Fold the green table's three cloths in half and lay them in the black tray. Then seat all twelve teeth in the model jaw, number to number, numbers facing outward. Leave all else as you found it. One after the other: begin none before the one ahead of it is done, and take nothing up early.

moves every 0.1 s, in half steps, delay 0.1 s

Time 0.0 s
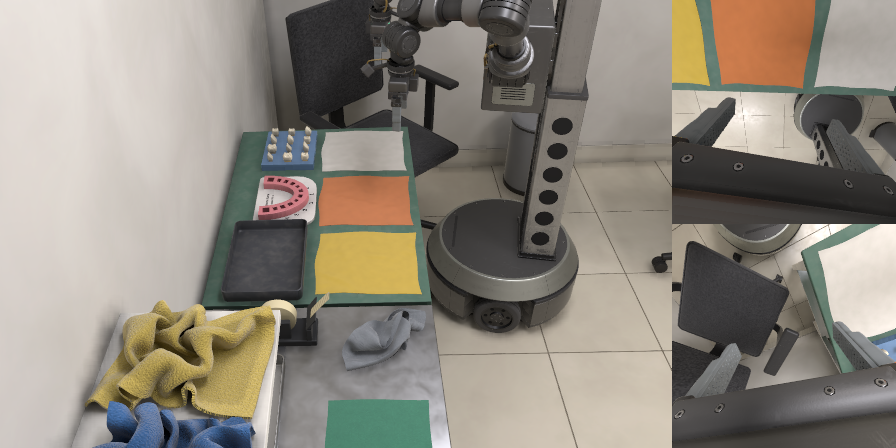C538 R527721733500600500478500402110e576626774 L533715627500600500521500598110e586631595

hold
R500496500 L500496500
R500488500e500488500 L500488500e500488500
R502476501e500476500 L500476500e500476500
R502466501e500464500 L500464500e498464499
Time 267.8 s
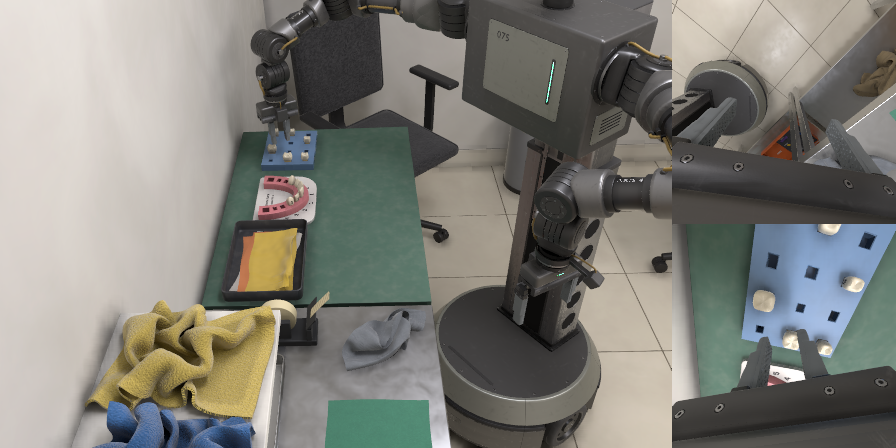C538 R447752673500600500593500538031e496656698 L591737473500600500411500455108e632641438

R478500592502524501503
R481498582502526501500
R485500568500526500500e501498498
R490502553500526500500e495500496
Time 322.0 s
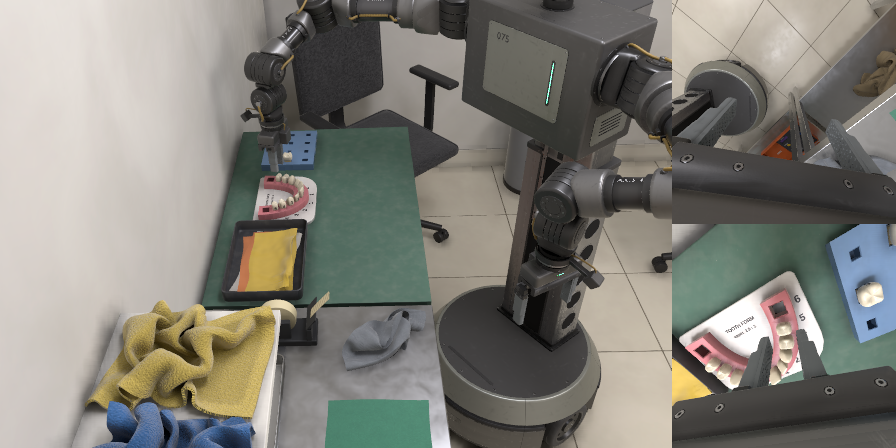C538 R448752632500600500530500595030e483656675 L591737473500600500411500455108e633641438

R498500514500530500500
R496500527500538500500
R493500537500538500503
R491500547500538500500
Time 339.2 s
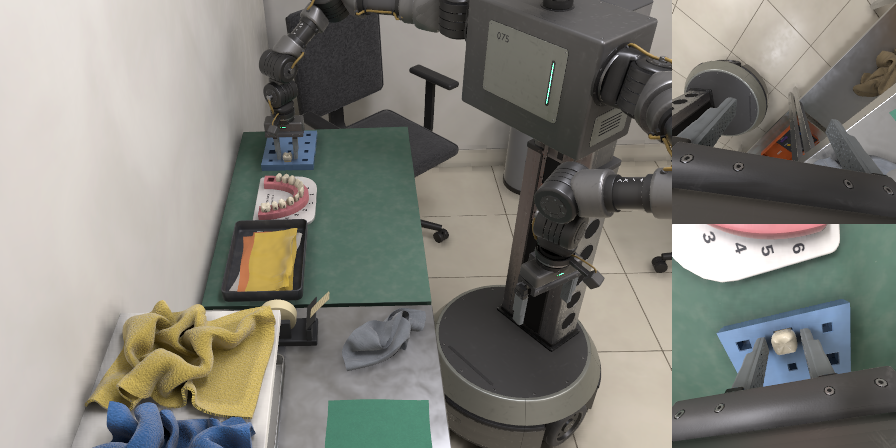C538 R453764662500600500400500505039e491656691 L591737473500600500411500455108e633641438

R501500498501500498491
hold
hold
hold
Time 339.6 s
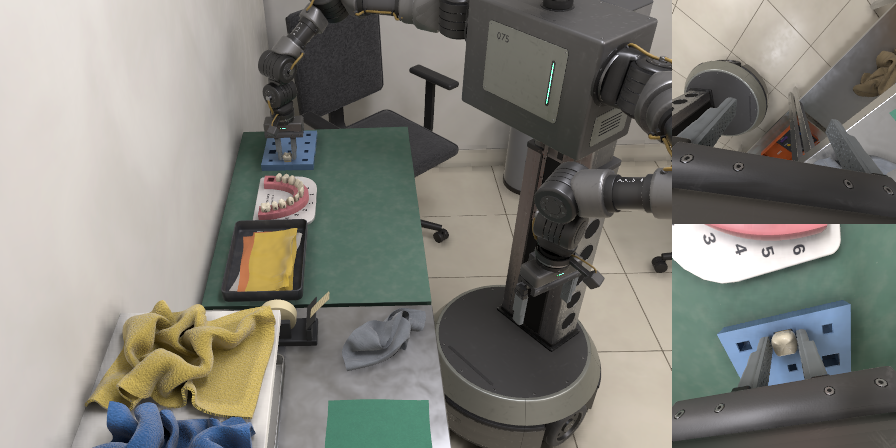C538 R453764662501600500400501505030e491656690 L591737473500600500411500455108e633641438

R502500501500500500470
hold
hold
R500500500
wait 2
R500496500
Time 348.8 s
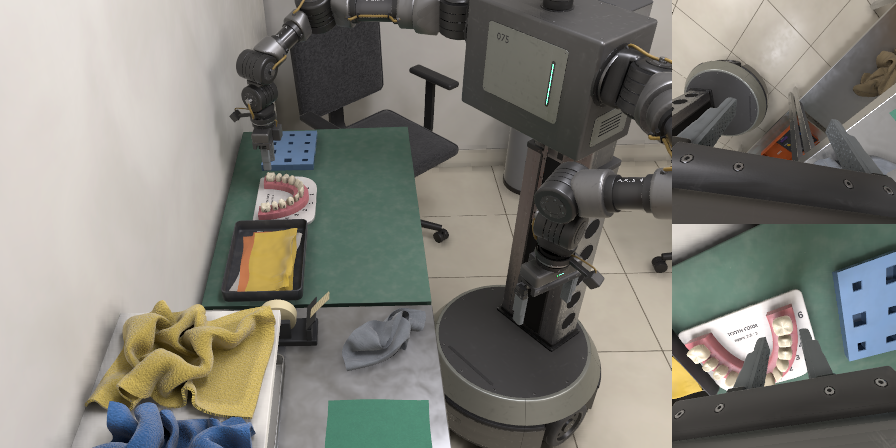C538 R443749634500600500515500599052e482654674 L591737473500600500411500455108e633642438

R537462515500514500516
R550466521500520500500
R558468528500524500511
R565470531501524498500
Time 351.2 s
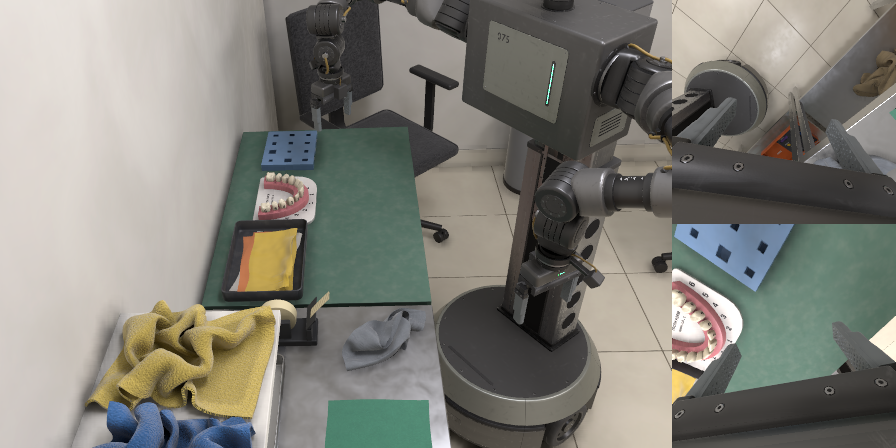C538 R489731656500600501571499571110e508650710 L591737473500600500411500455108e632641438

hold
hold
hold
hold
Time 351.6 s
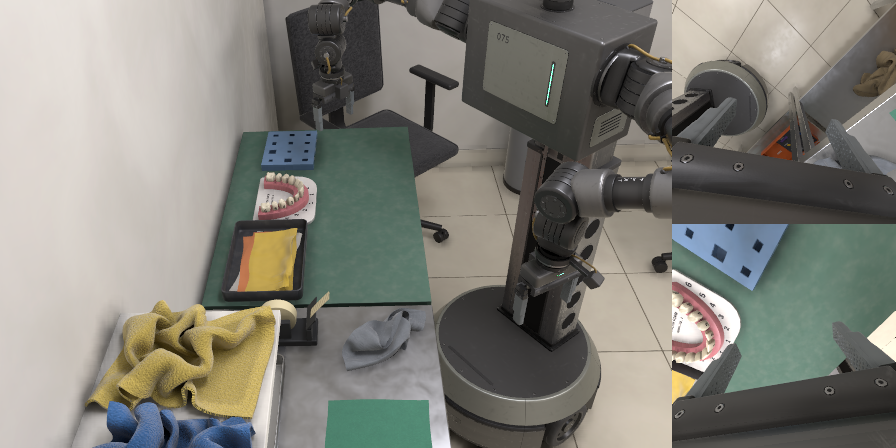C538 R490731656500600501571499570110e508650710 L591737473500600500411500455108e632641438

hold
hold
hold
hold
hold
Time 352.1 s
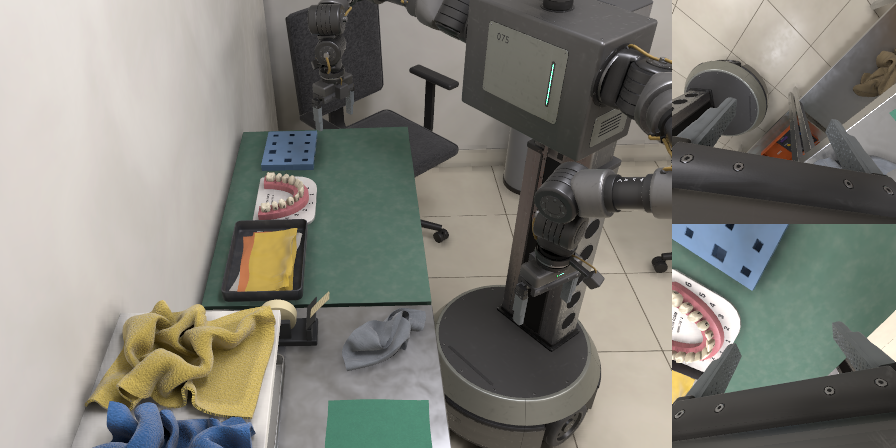C538 R490731656500600501571499570110e508650710 L591737473500600500411500455108e632641438

hold
hold
hold
hold
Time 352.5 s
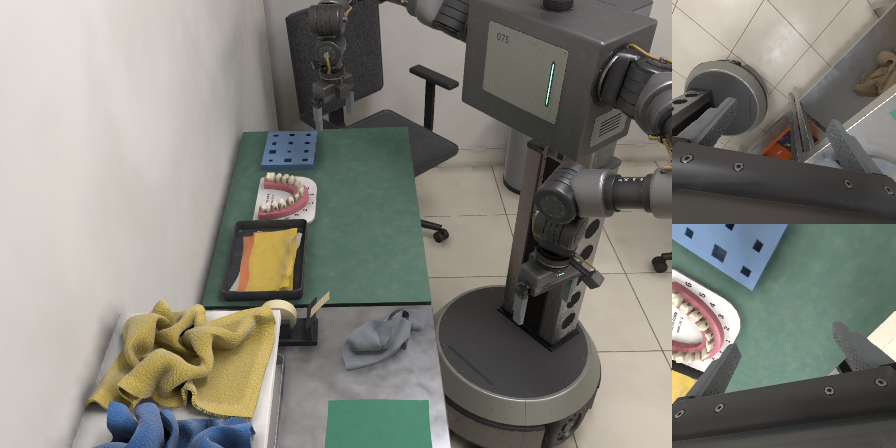C538 R490731656500600501571499570110e508650710 L591737473500600500411500455108e632641438

hold
hold
hold
hold
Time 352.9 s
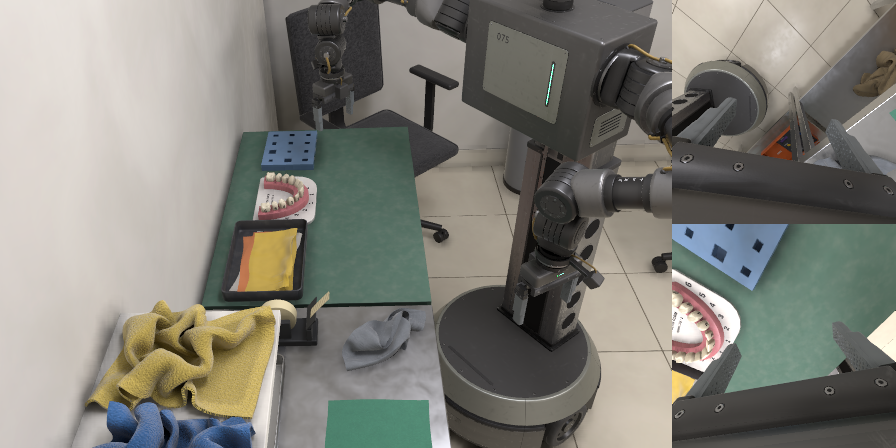C538 R490731656500600501571499570110e508650710 L591737473500600500411500455108e632641438

done
